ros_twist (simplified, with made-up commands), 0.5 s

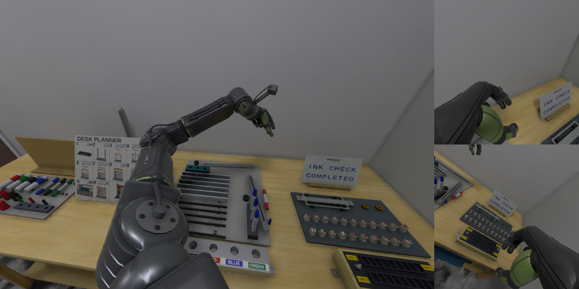R 501 -175 368, 0 0 -100, 70 71 0, 36, tips 15 21 124, 24 72 125, 6 73 125, -10 40 66, -22 39 60. L 561 446 315, 41 -41 -82, -75 -66 -4, 36, tips 15 -21 124, 23 -72 125, 6 -73 125, -10 -40 66, -21 -39 60. Base. Head 58 33. Camera 69 77 617, 44 71 -54, 85 -53 0

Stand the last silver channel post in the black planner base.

right_twist: {linear: {x: 0.000, y: 0.000, z: 0.000}, angular: {x: 0.00, y: 0.00, z: 0.00}}
right_gripper: {position: 0.036}
right_thumb: {thumb_x: 0.000, thumb_y: 0.000, thumb_z: 0.000}
right_index: {index_x: 0.000, index_y: 0.000, index_z: 0.000}
right_middle: {middle_x: 0.000, middle_y: 0.000, middle_z: 0.000}
right_ring: {ring_x: 0.000, ring_y: 0.000, ring_z: 0.000}
right_little: {little_x: 0.000, little_y: 0.000, little_z: 0.000}
left_twist: {linear: {x: -0.043, y: -0.017, z: -0.134}, angular: {x: 0.09, y: 0.04, z: -0.73}}
left_gripper: {position: 0.037}
left_thumb: {thumb_x: 0.000, thumb_y: 0.000, thumb_z: 0.000}
left_index: {index_x: 0.000, index_y: 0.000, index_z: 0.000}
left_middle: {middle_x: 0.000, middle_y: 0.000, middle_z: 0.000}
left_ring: {ring_x: 0.000, ring_y: 0.000, ring_z: 0.000}
left_little: {little_x: 0.000, little_y: 0.000, little_z: 0.000}
cmd_vel: {linear: {x: 0.000, y: 0.000}, angular: {z: 0.000}}
head: {pan: 0.00, tilt: 0.00}
